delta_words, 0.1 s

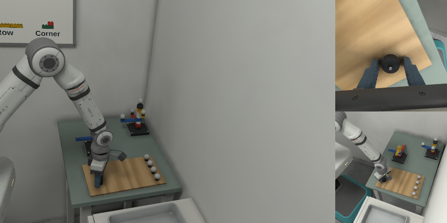R -145 943 1046, -1 100 0, -9 0 -100, 44. Camera 968, 7 49 87, 99 -14 0

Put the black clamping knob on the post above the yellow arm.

R right 0 tipnear 1 close 40
